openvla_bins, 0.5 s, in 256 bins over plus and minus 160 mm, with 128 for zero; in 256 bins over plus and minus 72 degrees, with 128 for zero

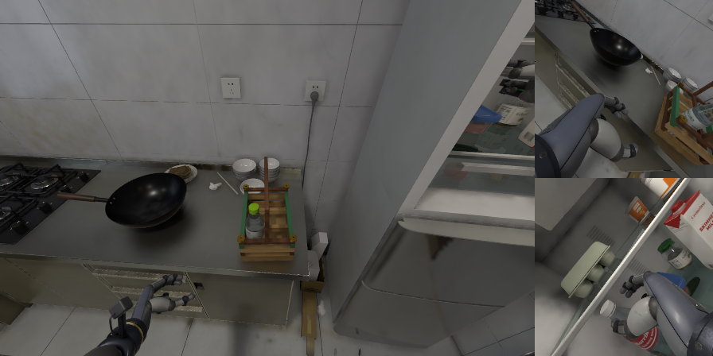R 561 -273 511, -56 -52 65, 83 -35 44, 49, tips 15 16 124, 23 80 126, 6 80 125, -10 40 65, -21 39 59. L -230 302 561, 67 6 74, 71 26 -66, 57, tips 15 -11 125, 24 -82 126, 6 -83 126, -10 -40 66, -22 -39 59. Base. Head -13 39. Camera 720, 0 -78 -63

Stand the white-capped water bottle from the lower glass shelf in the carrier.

111 113 146 128 128 128 115 128 128 128 128 126 127 128 127 128 129 128 128 128 128 129 128 128 128 128 128 128 151 128 128 128 128 128 128 128 128 128 128 128 128 128 128 128 128 128 128 128 128
